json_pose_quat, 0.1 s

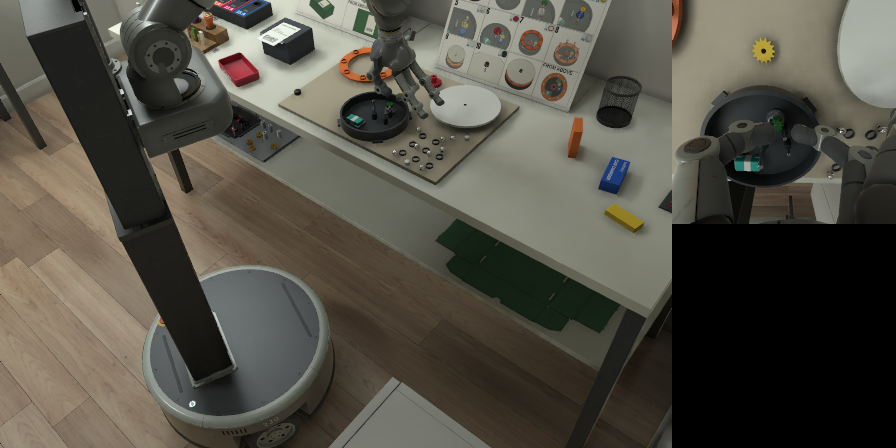R 615 44 905, 2 -3 -100, 41 -91 4, 16, tips 0 -21 158, 30 124 157, 0 18 161, -30 116 165. Base. Camera -29 -1152 1847, 24 65 -72, 90 -43 -9
{"arm": {"position": [0.615, 0.044, 0.905], "rotation": [0.018, 0.978, 0.209, 0.006], "gripper": 0.016, "thumb": [0.000, -0.021, 0.158], "index": [0.030, 0.124, 0.157], "middle": [0.000, 0.018, 0.161], "ring": [-0.030, 0.116, 0.165]}, "base": [0.000, 0.000, 0.000]}

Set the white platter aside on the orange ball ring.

{"arm": {"position": [0.646, 0.026, 0.918], "rotation": [0.014, 0.978, 0.209, 0.004], "ring": [-0.030, 0.121, 0.160]}}
